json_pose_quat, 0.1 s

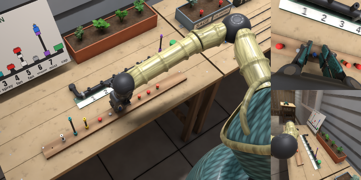R 642 118 43, 25 4 -97, 13 -99 0, 32. Camera -13 351 1159, 51 -25 -82, -44 -90 0
{"arm": {"position": [0.642, 0.118, 0.043], "rotation": [0.010, -0.990, -0.063, -0.128], "gripper": 0.032}}

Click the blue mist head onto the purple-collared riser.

{"arm": {"position": [0.643, 0.118, 0.043], "rotation": [0.007, -0.989, -0.063, -0.131], "gripper": 0.000}}
